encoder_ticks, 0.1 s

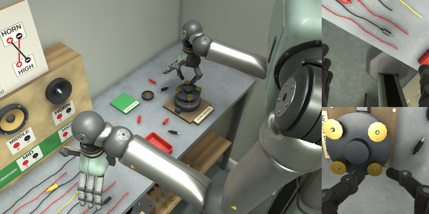R joints -12 6 13 111 36 -104 -29, 361 -392 123, 0 -1 -100, 95 -32 1, 30, tips 0 -25 144, 23 98 133, 0 23 146, -23 98 133. L joints 10 3 -10 104 11 -114 90, 501 194 201, 0 0 -100, 0 -100 0, 126, tips 0 76 145, 23 -74 147, 0 -74 147, -23 -74 147. Torso joints 922. Base. Camera 226 616 1001, 17 -67 -72, -97 -25 1
1916,2117,2197,3316,2459,870,1723,30,0,-25,144,23,98,133,0,23,146,-23,98,133,2164,2077,1931,3228,2171,754,3070,126,0,76,145,23,-74,147,0,-74,147,-23,-74,147,922,0,0,2048

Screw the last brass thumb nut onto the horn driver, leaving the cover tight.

1910,2127,2197,3348,2431,841,1682,31,0,-25,144,23,103,130,0,24,146,-23,102,129,2164,2077,1931,3228,2171,754,3070,126,0,76,145,23,-74,147,0,-74,147,-23,-74,147,922,0,0,2048
